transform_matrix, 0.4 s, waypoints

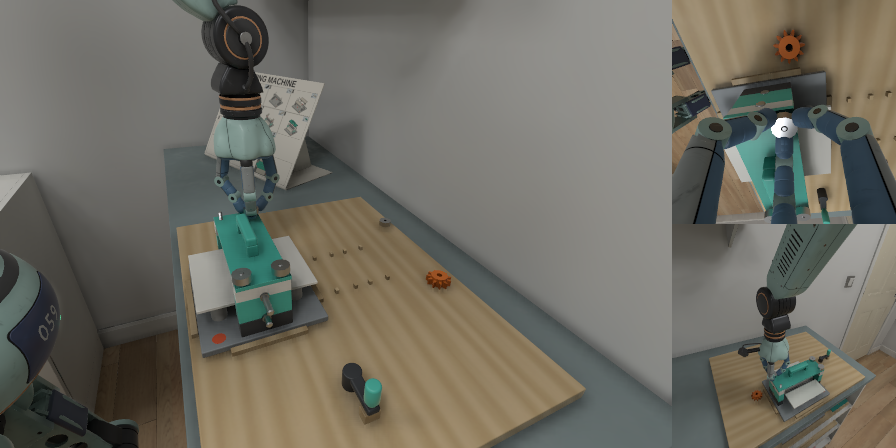R 403 37 970, -1 -1 -100, 77 -64 0, 18, tips 0 -16 147, 15 8 146, -15 9 147. Base. Camera 308 -504 1237, 37 79 -49, 91 -41 3
matrix: 0.640 0.769 -0.007 0.403 0.769 -0.640 -0.008 0.037 -0.011 0.000 -1.000 0.970; gripper: 0.018; thumb: 0.000 -0.016 0.147; index: 0.015 0.008 0.146; middle: -0.015 0.009 0.147
base: 0.000 0.000 0.000

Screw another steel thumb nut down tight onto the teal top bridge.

matrix: 1.000 -0.019 -0.006 0.403 -0.019 -1.000 -0.004 0.036 -0.006 0.004 -1.000 0.970; gripper: 0.004; thumb: 0.000 -0.001 0.139; index: -0.002 0.003 0.137; middle: 0.003 -0.005 0.136
